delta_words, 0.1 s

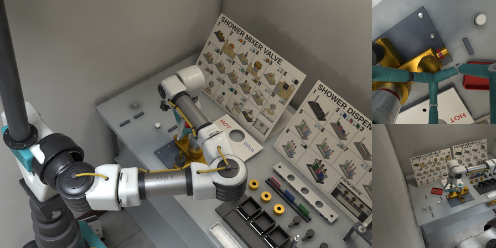R 61 1359 1007, 0 100 0, 38 0 93, 0, tips 0 -4 165, 4 2 166, -4 1 166. Camera 1417, 3 79 62, 100 -4 0

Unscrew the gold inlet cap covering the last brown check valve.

R left 20 down 5 away 2 tipaway 0 open 16t500514491i481489487m519490488
